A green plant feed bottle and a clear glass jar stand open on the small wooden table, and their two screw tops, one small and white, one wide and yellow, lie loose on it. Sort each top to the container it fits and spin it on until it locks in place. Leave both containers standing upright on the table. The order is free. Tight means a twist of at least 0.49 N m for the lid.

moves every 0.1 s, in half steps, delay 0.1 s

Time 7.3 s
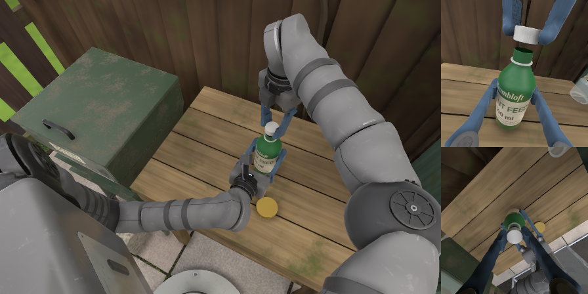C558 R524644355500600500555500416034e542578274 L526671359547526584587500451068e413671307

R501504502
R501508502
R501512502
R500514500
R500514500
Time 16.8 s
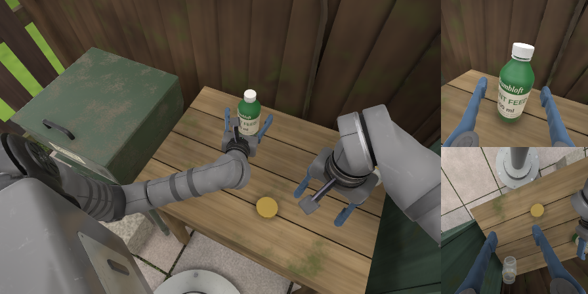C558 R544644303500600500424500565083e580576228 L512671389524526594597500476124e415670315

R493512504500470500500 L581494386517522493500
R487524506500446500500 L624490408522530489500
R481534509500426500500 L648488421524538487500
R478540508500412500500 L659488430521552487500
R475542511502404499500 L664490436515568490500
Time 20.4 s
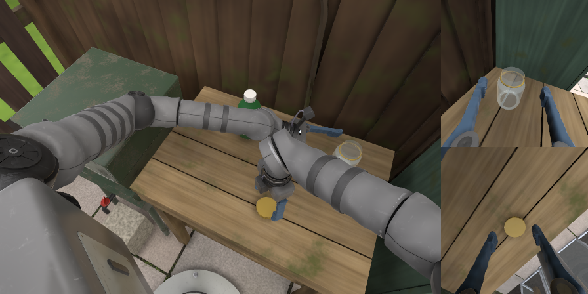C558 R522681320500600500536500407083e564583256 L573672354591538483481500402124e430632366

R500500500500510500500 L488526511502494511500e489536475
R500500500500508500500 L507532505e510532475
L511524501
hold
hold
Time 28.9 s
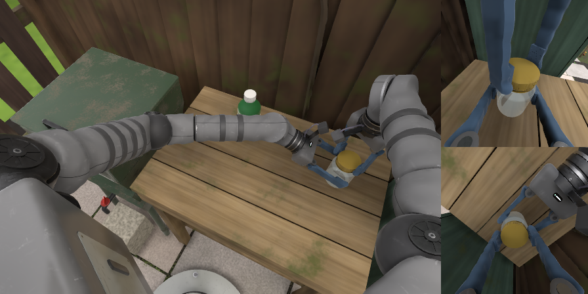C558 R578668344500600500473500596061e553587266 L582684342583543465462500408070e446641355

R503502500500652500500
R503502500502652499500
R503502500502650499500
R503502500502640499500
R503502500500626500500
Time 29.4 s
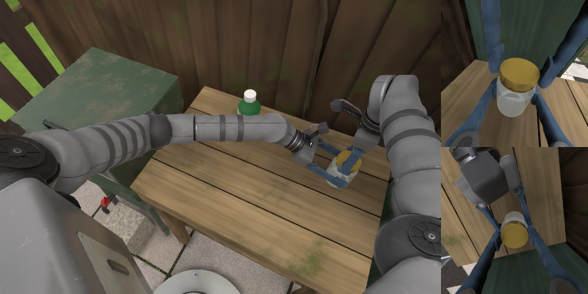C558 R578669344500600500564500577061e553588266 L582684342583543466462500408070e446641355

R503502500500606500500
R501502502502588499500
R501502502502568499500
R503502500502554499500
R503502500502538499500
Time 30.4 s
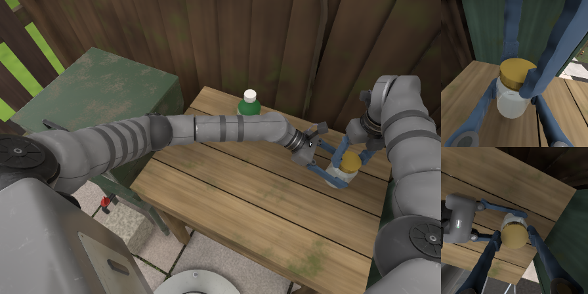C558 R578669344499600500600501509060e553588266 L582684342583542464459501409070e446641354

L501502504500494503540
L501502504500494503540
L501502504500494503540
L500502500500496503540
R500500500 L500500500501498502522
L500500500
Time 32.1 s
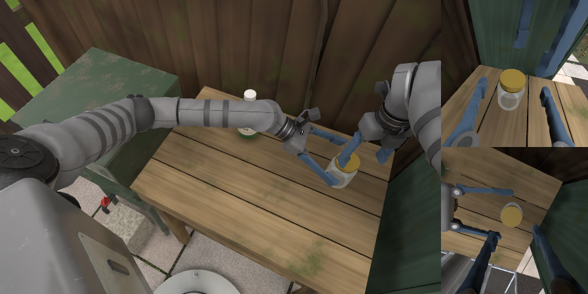C558 R579653335501600501600499507083e564576255 L572668344583544466462501407123e436634364

L460428500
L475454498
hold
hold
R500500500
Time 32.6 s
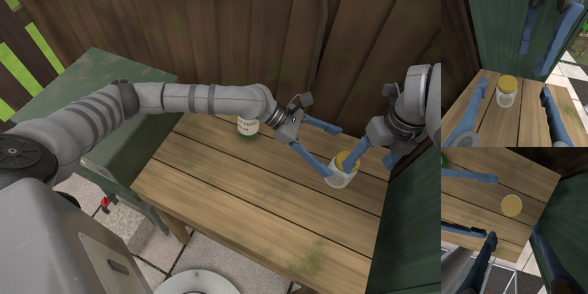C558 R579649329500600500600500507083e570571247 L565657344583544466462500408123e428627370

R500500500
hold
hold
hold
hold
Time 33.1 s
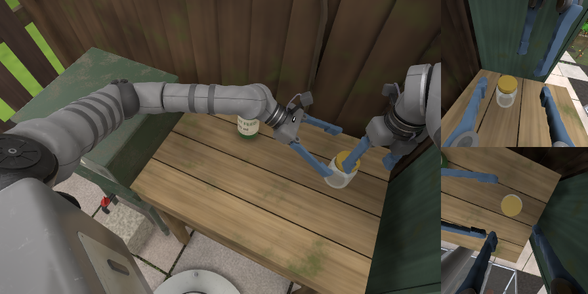C558 R579649329500600500600500507083e569571247 L565656344583544466462500408123e428626370

hold
hold
hold
hold
hold
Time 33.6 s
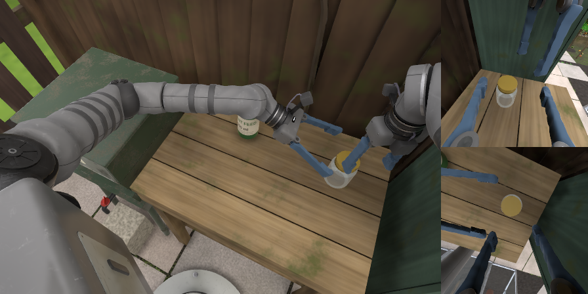C558 R579649329500600500600500507083e569571247 L565656344583544466462500408123e428626370

done
